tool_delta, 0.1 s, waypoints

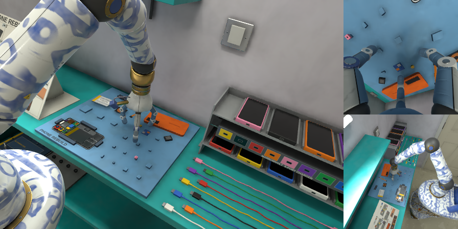R -38 527 647, 0 100 0, -4 0 100, 96, tips 0 -65 147, 45 26 146, -45 26 147. Base. Camera 1375, 10 57 82, 99 -17 0

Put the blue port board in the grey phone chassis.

R495502501500500501486t500508500i493496499m507496498 B500500500
